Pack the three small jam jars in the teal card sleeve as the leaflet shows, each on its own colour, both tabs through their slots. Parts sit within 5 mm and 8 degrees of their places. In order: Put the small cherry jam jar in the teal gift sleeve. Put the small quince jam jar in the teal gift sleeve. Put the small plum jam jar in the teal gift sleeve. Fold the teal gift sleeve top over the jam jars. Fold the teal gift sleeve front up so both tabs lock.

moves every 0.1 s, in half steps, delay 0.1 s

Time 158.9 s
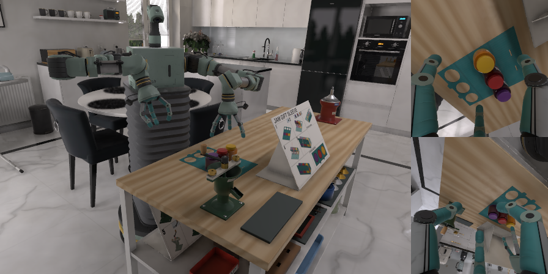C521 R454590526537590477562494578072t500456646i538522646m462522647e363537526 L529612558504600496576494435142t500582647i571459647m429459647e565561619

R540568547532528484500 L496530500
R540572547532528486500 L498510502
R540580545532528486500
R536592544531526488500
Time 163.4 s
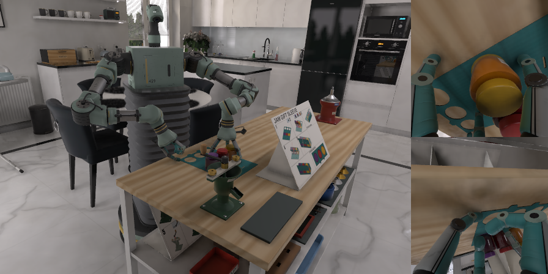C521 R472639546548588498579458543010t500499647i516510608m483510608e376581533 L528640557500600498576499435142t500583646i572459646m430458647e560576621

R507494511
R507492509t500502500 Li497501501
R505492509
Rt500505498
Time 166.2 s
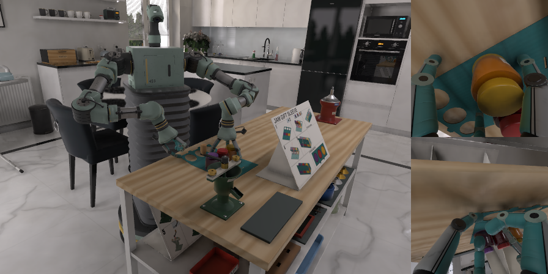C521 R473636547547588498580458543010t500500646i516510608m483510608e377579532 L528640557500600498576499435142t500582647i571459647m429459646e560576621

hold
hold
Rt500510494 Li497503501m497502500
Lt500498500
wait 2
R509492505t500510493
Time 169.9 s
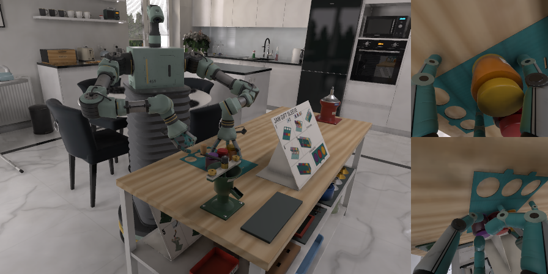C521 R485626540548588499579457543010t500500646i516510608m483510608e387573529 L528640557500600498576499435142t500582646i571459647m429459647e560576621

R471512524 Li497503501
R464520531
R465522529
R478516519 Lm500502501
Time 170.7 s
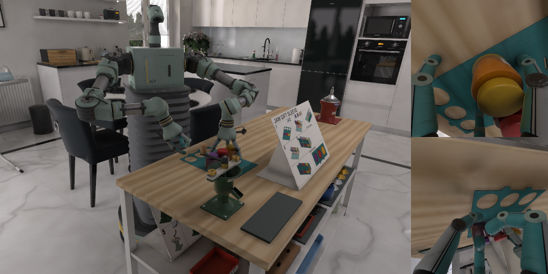C521 R478630545548588499579457543010t500500646i516510608m483510608e382576530 L528640557500600498576499435142t500582646i571459646m428459646e560576621

Lm501502501
Lt500499501
R500498500 Li497502502
R500498498
hold
R500498500 Lm501502501
hold
Lt500499500
hold
R492504501 L498512502m501502502
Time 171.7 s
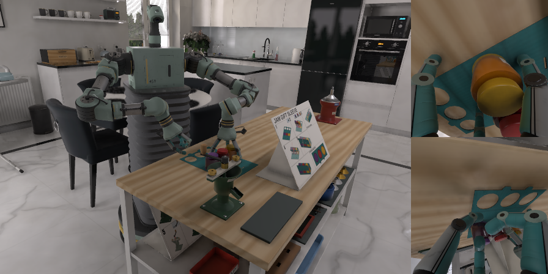C521 R478630545548588499579457543010t500500646i516510608m483510608e382576530 L528640557500600498576499435142t500582647i571459647m429459646e560576621

R476514501500502500500 L498514502
R462526501500504500500 L498516502
R454538502 Li496503501m501503501
R462542501502502500500e463518513
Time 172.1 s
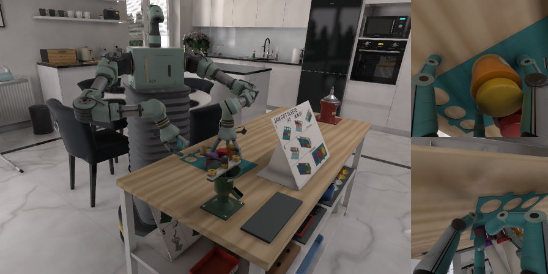C521 R473635545548588498580457542010t500500646i516510608m483510608e376579532 L528640557500600498576499435142t500582647i571459646m429458647e560576621

R478540503
R499530506 Li496503502
R510516513 Lm501503500
R516504518 Li495503503
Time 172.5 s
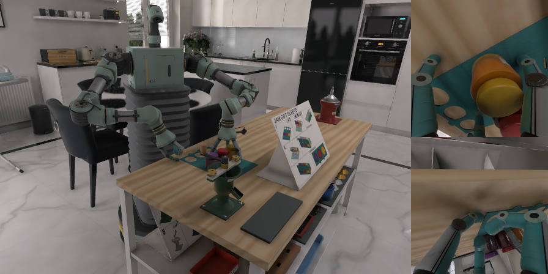C521 R471640546548588498580457542011t500502645i516510608m483510608e374582533 L528640557500600498576499435142t500582647i572459646m429458647e560576621

R517502522
R515502520t500497502 L499516504t500500501m502504501
R512502517500500500500t500497502 Lt500499500
R510502513 Lt500499500m501504501
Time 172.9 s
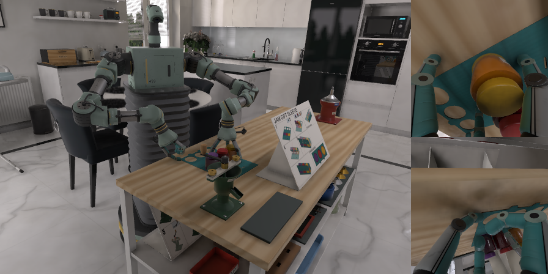C521 R472640547548588498580457541010t500500646i516510608m483510608e376582534 L528640557500600498576499435142t500582647i572459646m429458646e560576621

R510500513 Lt500499500i494503503
R507496511
R507492511t500500501 Lm501504502
R507492509t500502500
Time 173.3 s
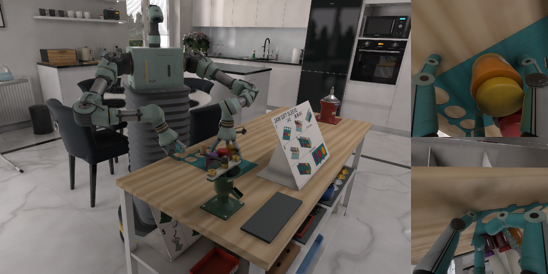C521 R473639548548588497580457541011t500497648i516510608m483510608e377582533 L528640557500600499576499435142t500582646i572459647m429459646e560576621

Li494503502
Rt500505498
Lt500498501
Rt500506497 Li494504502
Rt500507497
R505496507t500508496
R505492507 Li493504503m501505502
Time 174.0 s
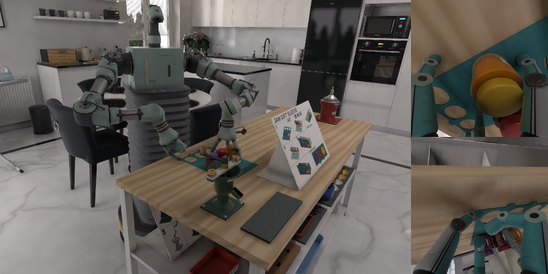C521 R473638548548588497580457541013t500495649i516510608m483510608e377582533 L528640557500600498576499435142t500582647i571459646m429459647e560576621

R505490507t500509495
Lm501505501
Rt500510494
Rt500511494
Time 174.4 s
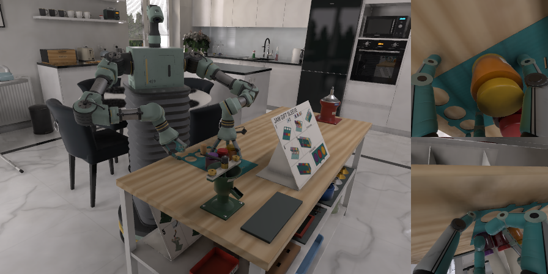C521 R473638548548588497581458541012t500496649i516510608m483510608e377582533 L528640557500600498576499435142t500582647i571459646m429459647e560576621

Rt500511493
Rt500512493
R507494507t500512492
R507492507t500512493 Li493504504
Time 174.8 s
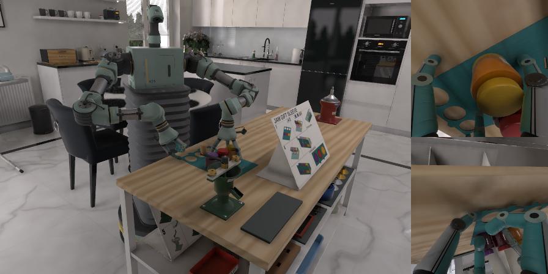C521 R473638548548588498581458541011t500498648i516510608m483510608e377581533 L528640557500600498576499435142t500582647i571459646m429459646e560576621

R509490507t500512493
R509488507t500512493
Li493505503
R509490505
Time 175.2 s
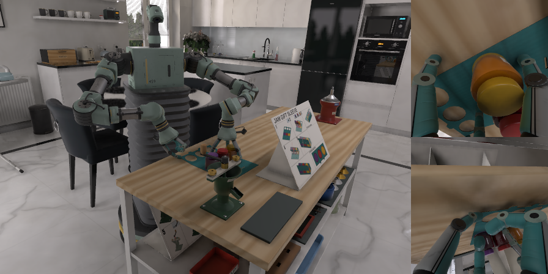C521 R473637548547588498581458541010t500499647i516510608m483510608e377581533 L528640557500600499576499434142t500582647i571459647m430459647e560576621

Rt500512493
hold
Rt500512492
hold
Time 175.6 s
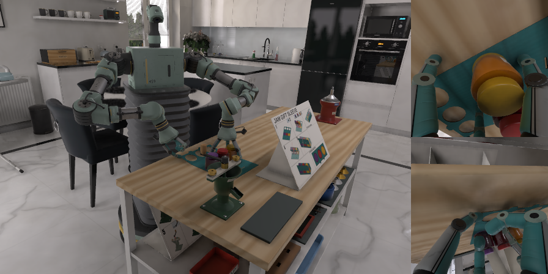C521 R473637548547588498581458541010t500500647i516510608m483510608e377581533 L528640557500600499576499435142t500583646i571459647m430459647e560576621

R509492507 Li493505502m500505501
R511490507 Lt500497501
R511488507 Lm499505501
hold
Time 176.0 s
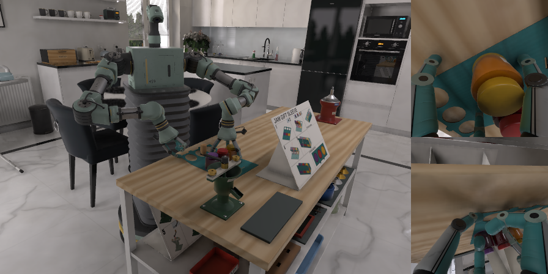C521 R473636548547588498581458541010t500500646i516510608m483510608e378581532 L528640557500600499576499435142t500583646i571459646m430459647e560576621

hold
hold
R511490505 Lm499505501
R511488505t500511493
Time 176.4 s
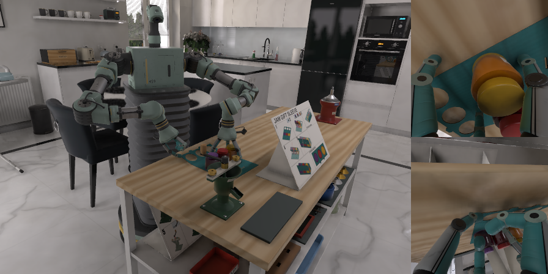C521 R473636548547588498581458541010t500500647i516510608m483510608e378580532 L528640557500600498576499435142t500583646i571459646m430459647e560576621

R511488505 Li493505503
Lt500496502
Li493505504
Lm498505501
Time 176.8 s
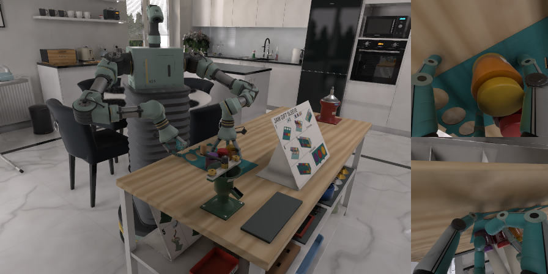C521 R473635548547588498581458541010t500500646i516510608m483510608e378580532 L528640557500600498576499435142t500583646i571459646m430459647e560576621

hold
Lm498505500
R511492507 Lt500497501
R511490507
R511486507
hold
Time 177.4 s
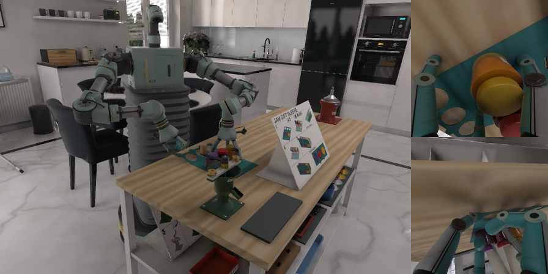C521 R473635548547588498581458541010t500500647i516510608m483510608e378580532 L528640557500600499576499434142t500582647i571459647m429459647e560576621

R509490507 Lt500497501i493505502
Lm498505500
Li494505502
hold
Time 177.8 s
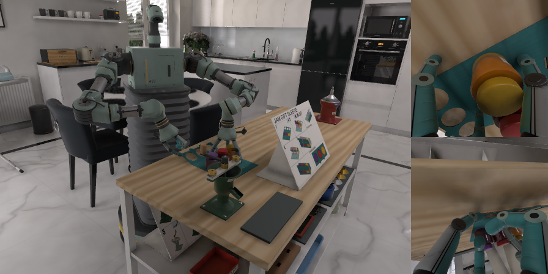C521 R474634548547588498581458541010t500500647i516510608m483510608e378579532 L528640557500600499576499434142t500583647i571459646m429459647e560576621

Lt500497501
R511490505
R511486505e509490495 Li494505503
Rt500511494
hold
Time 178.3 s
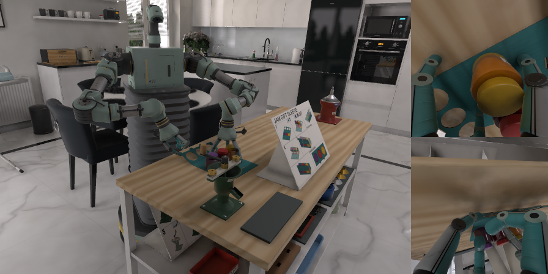C521 R474633547547588498581458541010t500500647i516510608m483510608e378578531 L528640557500600499576499434142t500583646i571459646m429459646e560576621

R509494507
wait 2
R509492505t500511493
R511490505 Lm497505501
R513488504
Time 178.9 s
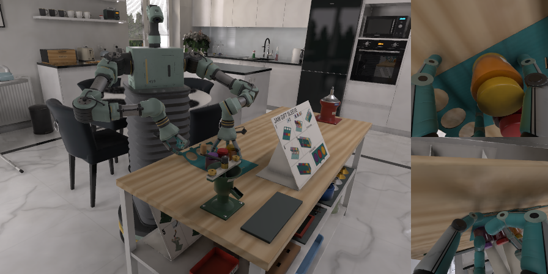C521 R474632547547588498581458541010t500500647i516510608m483510608e379578531 L528640557500600499576499434142t500583646i571459647m429459647e560576621

R513488504
hold
hold
hold
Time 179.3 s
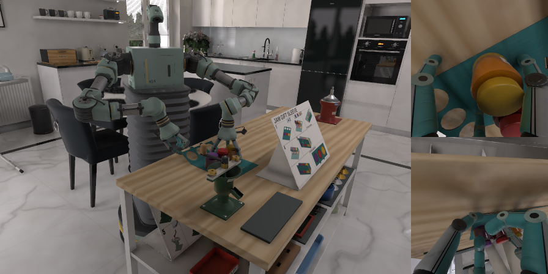C521 R474631547547588498581458541010t500500647i516510608m483510608e379577531 L528640557500600498576499434142t500583646i571459647m429459647e560576621

R511492505 Lm497505499
R512490502t500511492
R512488502 Lm497504499
R512488502 Li495504503
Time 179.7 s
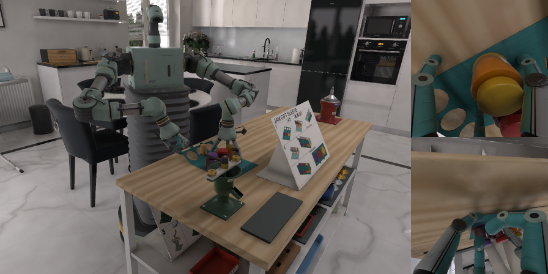C521 R475631546547588498581458541010t500501646i516510608m483510608e379577531 L528640557500600499576499434142t500583646i571459647m429459646e560576621

hold
R511492505t500510494
hold
R509494507
hold
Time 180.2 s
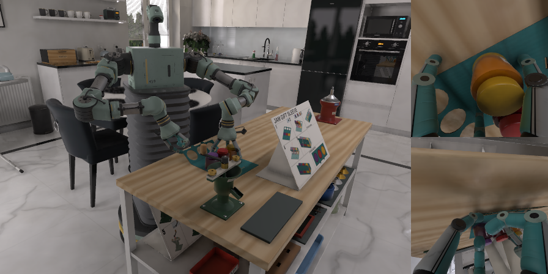C521 R475630546547588498581458541010t500501646i516510608m483510608e380576530 L528640557500600499576499435142t500583646i571459647m429459646e560576621

R509494505t500510494
R514488502
R518480496
R512478486t500510495
R501486480
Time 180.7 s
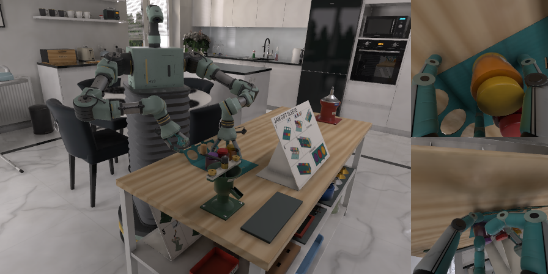C521 R476629546547588498581458541010t500500646i516510608m483510608e380575530 L528640557500600499576499435142t500583646i571459647m429459646e560576621

R488508485 Li495504502
R477534497500502500500t500506496 Lm499504501
R471558514t500494503 Lt500496501
R477566527500504500500t500491505e482540520
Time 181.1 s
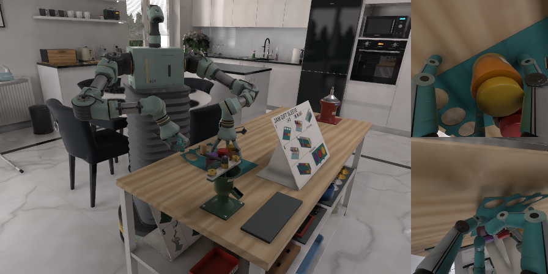C521 R475630543548588498580457541016t500510641i516510608m483510608e378576530 L528640557500600499576499434142t500583646i570459647m428459646e560576620

R499548536t500491505
R521518538
R535476522 Lt500497502m500504501
R536448499
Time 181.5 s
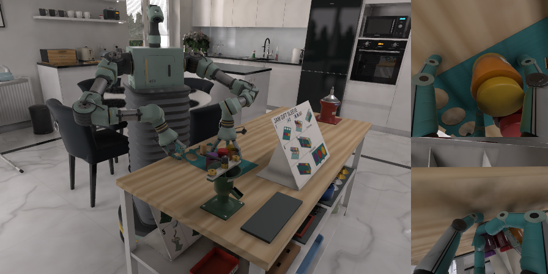C521 R474639549548588497581457540010t500500647i516510608m483510608e379582533 L528640557500600499576499434142t500582646i571459647m428459647e560576620

R539436475 Lt500496502
R542440463
R541454461t500502499e536462483 Li496505502
R536468465 Lt500497501
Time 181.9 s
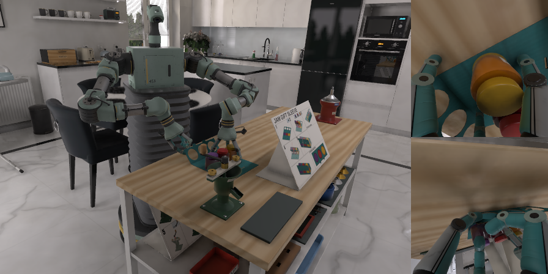C521 R481629545548588497581457540011t500498648i516510608m483510608e386576530 L528640557500600498576499435142t500582647i571459647m428459647e560576620

R523482477t500503498 Lm501504501
R509492491
R487504510t500504498
R473512524
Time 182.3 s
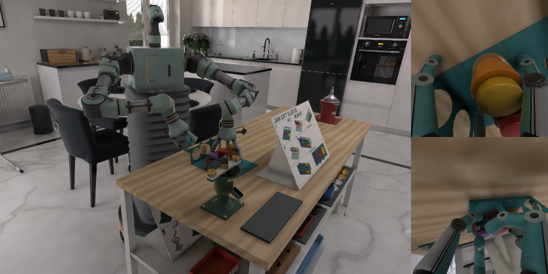C521 R485626541548588497581457540010t500499647i516510608m483510608e388574529 L528640557500600498576499435142t500582647i571459647m428459646e560576620

R466522533 Lt500498501
R468524530
R478518519
hold
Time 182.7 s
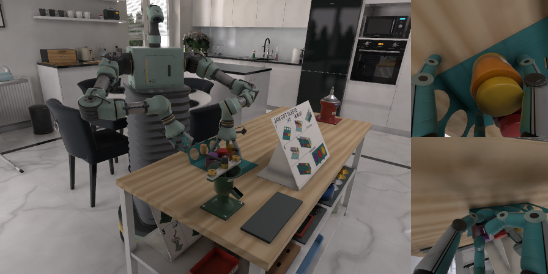C521 R479630547548588497581457540011t500502646i516510608m483510608e383577531 L528640557500600498576499435142t500582647i571459647m429459646e560576620

R498500502t500499500 Lt500498500i495504502
hold
Lm501505501
Rt500499501
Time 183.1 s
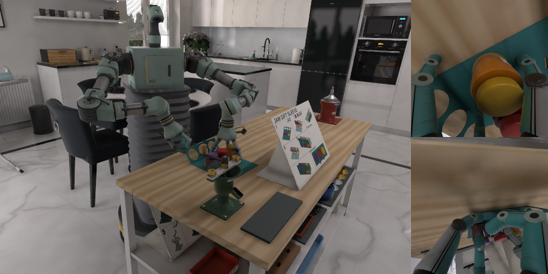C521 R479630547548588497581457540010t500501646i516510608m483510608e383578531 L528640557500600498576499435142t500582646i571459646m428459646e560576620

R500498500500498500500 L499510504t500493501i493505501m505505501
R500500498504494498500 L499490504500500496500t500487501i488507501m511507501
R500500498506488497500 L500462504500502496500t500487501m512506501
R498500498508484497500 L504422503500504496500t500489500i489506500m512506500
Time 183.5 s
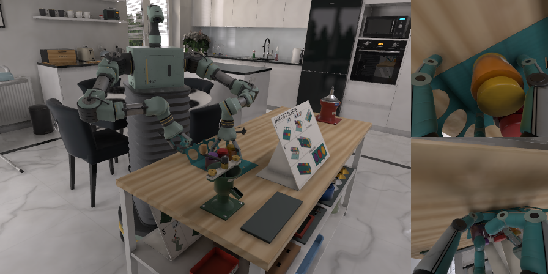C521 R479630547548588498580457541010t500500647i516510608m483510608e383578531 L528640557500600499576499435141t500578646i568462646m430461646e560576620

R498500498507482495500 L508392497498506498500t500494500i491505500m510505500
R496500500509482495500 L515396474498504496500t500495500i491505500m510505500
R496502499509482495500 L525418442495504493500t500496500i490505500m511506500
R498500498509482495500 L535450411493502489500t500494500i490505500m510506500
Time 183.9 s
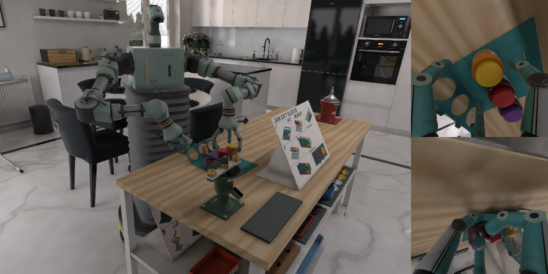C521 R479631547550586508575453547010t500500647i516510608m483510608e380578531 L530624556502600497574497433111t500566647i554469647m445469647e563566619

R498500496507484493500e492496499 L541476394491502489500t500493500i490505500m510506500
R498500496507484493500 L543492390488500487500t500491500i490506500m510506500
R498500498509482493500 L540500400489500489500t500491500i490506500m510506500
R498500500509482493500 L529512426491500491500t500491500i490506500m510505500
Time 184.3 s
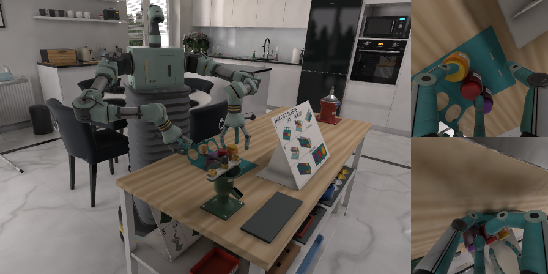C521 R479631546552584518568447552010t500500647i516510608m483510608e378577531 L537619538508599493573489432088t500558647i542475647m458476647e558560608

R500500500509482491500 L519520455493500493500t500492500i495503500m504502500e474502469
R498502500507484491500 L508518481t500491500i496502500m504502500e486502484
R500502498507484491500 Lt500489500
R503510494507486491500 L500500500t500494499i490506498m510506498
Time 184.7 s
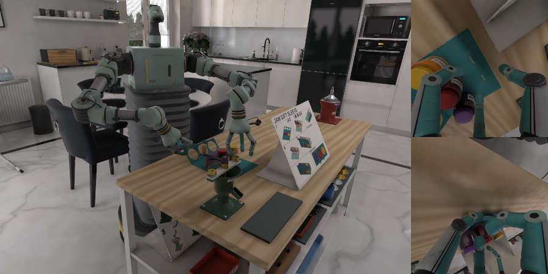C521 R479632546553580529559441556010t500500647i516510608m483510608e377578531 L542621527513599489572483433068t500547647i534480647m465480647e553560602

R509516489505490493500 Li499500500m501501500
R514524484503494496500 Lt500495499i497502499m504502499
R516526486 Lt500498500i504498500m496498500
R511518491 Lm497498500
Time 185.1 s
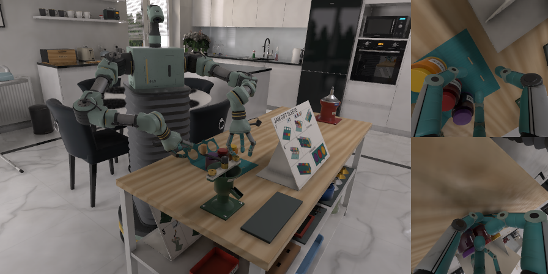C521 R481635544554576536552437558010t500500647i516510608m483510608e380581532 L542622527513598488572482433055t500538646i530483646m470483646e553560602

hold
hold
hold
hold
hold
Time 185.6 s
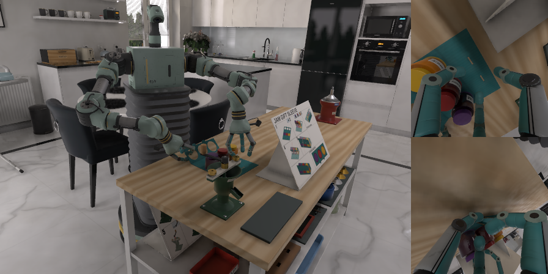C521 R482637543554576535551436558010t500500647i516510608m483510608e381581533 L542622527513598488572482433060t500538646i532481646m467481646e553560602

Lt500495502i499500502m501501502
Lt500479503i494502504m506504505
Lt500458499i488503507m510507507
Lt500443488i484505507m514509507
Lt500452483i486505505m512508504
